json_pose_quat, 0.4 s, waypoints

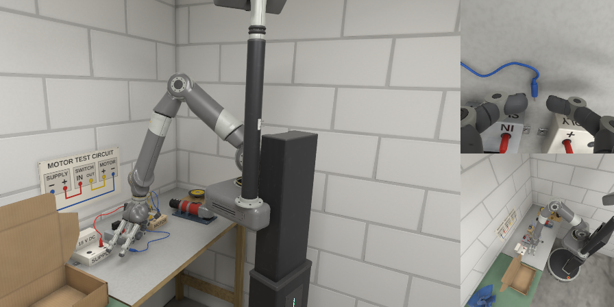R 431 302 916, 8 9 -99, -45 89 5, 22, tips 0 -24 158, 30 125 157, 0 22 160, -30 123 158. Base. Camera -651 848 1561, 69 -69 -22, -71 -71 3
{"arm": {"position": [0.431, 0.302, 0.916], "rotation": [0.048, -0.228, 0.972, 0.037], "gripper": 0.022, "thumb": [0.000, -0.024, 0.158], "index": [0.030, 0.125, 0.157], "middle": [0.000, 0.022, 0.160], "ring": [-0.030, 0.123, 0.158]}, "base": [0.000, 0.000, 0.000]}

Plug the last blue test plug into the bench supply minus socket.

{"arm": {"position": [0.431, 0.301, 0.862], "rotation": [0.042, -0.273, 0.960, 0.042], "index": [0.030, 0.125, 0.156], "ring": [-0.030, 0.124, 0.157]}}
